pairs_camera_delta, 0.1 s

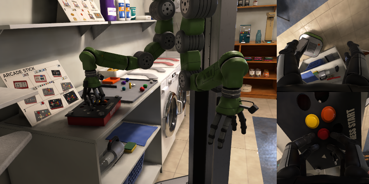R -238 59 1237, 5 95 29, 85 12 -51, 39, tips 18 -28 146, 18 28 146, -18 19 144, -18 -19 144. L 317 155 815, 5 95 29, -79 22 -58, 126, tips 18 74 147, 18 -74 147, -18 -74 147, -18 74 147. Base. Camera 477, -5 -96 -29

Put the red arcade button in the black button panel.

R: position x=+1 y=+0 z=+0 rotation rx=-0.1 ry=+0.0 rz=+0.1 grip=+3 thumb thumb_x=+0 thumb_y=+2 thumb_z=+0 index index_x=+0 index_y=+5 index_z=+0 middle middle_x=+0 middle_y=+6 middle_z=+2 ring ring_x=+0 ring_y=-6 ring_z=+2 | L: rotation rx=+0.0 ry=+0.0 rz=+0.1 | base forward=+0 left=+0 turn_left=+0.0
